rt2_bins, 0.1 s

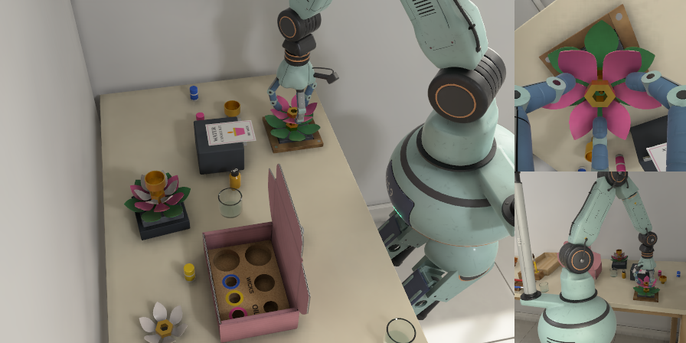R 245 -274 881, -1 1 -100, 85 52 0, 61, tips 0 -38 146, 33 19 146, -34 19 147. Base. Camera 573 826 1830, -15 -68 -72, -98 20 1

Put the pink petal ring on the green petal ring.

0 128 128 127 128 128 128 173 128 128 128 128 128 128 128 128 128 128 128 128
